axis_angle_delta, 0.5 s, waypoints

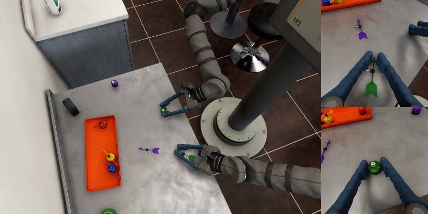R 622 -71 25, 77 -25 -59, -31 -95 0, 29. L 652 117 21, 47 -68 -57, -82 -57 0, 10. Camera 828 273 884, -21 -38 -90, -89 45 1

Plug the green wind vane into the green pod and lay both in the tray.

right position: 0.0 0.0 -0.4; rotation: -0.05 -0.26 -0.97 2.4; gripper: 4.7
left position: 0.0 -1.6 4.1; rotation: -0.72 0.34 0.61 18.2; gripper: 0.8
